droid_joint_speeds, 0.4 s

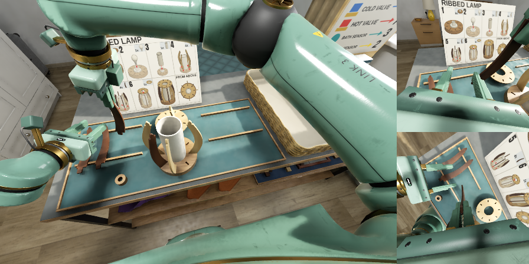R joints 108 -8 -88 67 124 -96 32, 504 147 243, 10 22 -97, 96 -29 3, 5. L joints 100 71 -123 135 0 -56 107, 506 235 157, 88 -28 -39, -35 -93 -13, 46. Torso joints 279. Base. Camera 161 -16 523, 56 -13 -82, -23 -97 0

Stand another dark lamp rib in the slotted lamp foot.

[-0.18, 0.06, 0.26, -0.02, 0.01, -0.51, -1.81, 1.00, 0.48, -0.41, -0.01, -0.51, 2.47, -0.15, -0.89, 0.58, 0.000, 0.000, 0.000, 0.000]
